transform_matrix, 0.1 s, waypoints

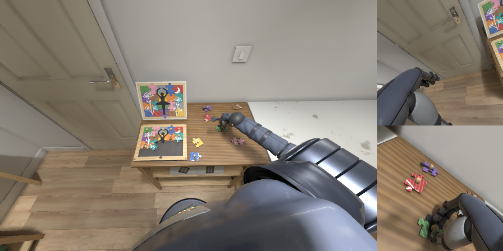R 455 -436 32, 0 0 -100, 87 -50 0, 17, tips 15 31 125, 24 63 126, 6 63 125, -10 40 66, -21 39 59. L 351 356 385, 0 0 -100, -100 0 0, 96, tips 15 12 123, 21 -106 124, 4 -106 125, -13 -107 122, -28 -104 102. Base. Head -26 54. Camera 116 -32 698, 53 -26 -81, -44 -90 0
right matrix: 0.497 0.867 0.000 0.455 0.867 -0.497 0.004 -0.436 0.003 -0.002 -1.000 0.032; gripper: 0.017; thumb: 0.015 0.031 0.125; index: 0.024 0.063 0.126; middle: 0.006 0.063 0.125; ring: -0.010 0.040 0.066; little: -0.021 0.039 0.059
left matrix: 0.000 -1.000 0.000 0.351 -1.000 0.000 0.000 0.356 0.000 0.000 -1.000 0.385; gripper: 0.096; thumb: 0.015 0.012 0.123; index: 0.021 -0.106 0.124; middle: 0.004 -0.106 0.125; ring: -0.013 -0.107 0.122; little: -0.028 -0.104 0.102
base: 0.000 0.000 0.000
head: -0.451 0.943

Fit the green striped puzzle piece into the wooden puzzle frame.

right matrix: 0.487 0.874 0.002 0.455 0.874 -0.487 -0.006 -0.436 -0.004 0.004 -1.000 0.023; gripper: 0.007; thumb: 0.015 0.037 0.125; index: 0.024 0.058 0.126; middle: 0.006 0.058 0.125; ring: -0.009 0.040 0.065
left matrix: 0.000 -1.000 0.000 0.351 -1.000 0.000 0.000 0.356 0.000 0.000 -1.000 0.386
